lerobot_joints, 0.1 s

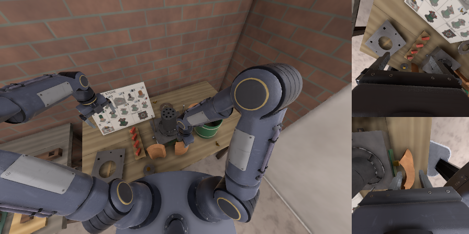R joints -37 35 -13 124 -20 33 110, 336 -69 953, -1 0 -100, -92 -39 0, 46. L joints 25 13 17 96 -26 70 52, 427 344 1106, 1 1 -100, 78 -63 0, 110. Torso joints 587. Base. Camera 45 -4 1593, 60 -4 -80, -6 -100 0
{"right_j1.pos": -36.8, "right_j2.pos": 34.9, "right_j3.pos": -12.6, "right_j4.pos": 123.6, "right_j5.pos": -19.8, "right_j6.pos": 32.9, "right_j7.pos": 110.4, "right_grip.pos": 42, "left_j1.pos": 24.7, "left_j2.pos": 13.4, "left_j3.pos": 17.1, "left_j4.pos": 96.0, "left_j5.pos": -25.7, "left_j6.pos": 69.7, "left_j7.pos": 51.8, "left_grip.pos": 100, "t1.pos": 587.3, "forward.pos": 0.0, "left.pos": 0.0, "turn_left.pos": 0.0}

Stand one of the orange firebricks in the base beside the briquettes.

{"right_j1.pos": -37.3, "right_j2.pos": 35.4, "right_j3.pos": -13.0, "right_j4.pos": 124.0, "right_j5.pos": -20.1, "right_j6.pos": 31.7, "right_j7.pos": 110.9, "right_grip.pos": 42, "left_j1.pos": 24.7, "left_j2.pos": 13.4, "left_j3.pos": 17.1, "left_j4.pos": 96.0, "left_j5.pos": -25.7, "left_j6.pos": 69.7, "left_j7.pos": 51.8, "left_grip.pos": 100, "t1.pos": 587.3, "forward.pos": 0.0, "left.pos": 0.0, "turn_left.pos": 0.0}
